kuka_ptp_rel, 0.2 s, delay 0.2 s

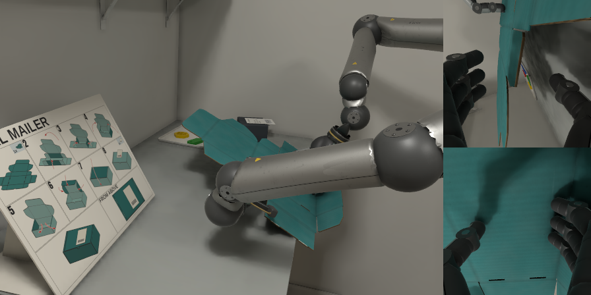R joints 93 35 -125 120 -52 -42 -14, 507 -157 880, 49 2 -87, -87 -3 -49, 78, tips 0 -48 145, 23 46 147, 0 47 147, -23 46 146. L joints 61 25 -79 43 -46 60 0, 635 46 924, -3 -98 -20, 38 18 -91, 77, tips 0 49 145, 23 -46 147, 0 -46 147, -23 -46 146. Torso joints 791. Base. Camera 494 920 1325, 23 -92 -33, -96 -26 7

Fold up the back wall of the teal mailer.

R: GRIP(76.4)
L: PTP_REL {A1 -0.68, A2 -2.27, A3 0.67, A4 -0.50, A5 1.02, A6 -1.87, A7 0.60}
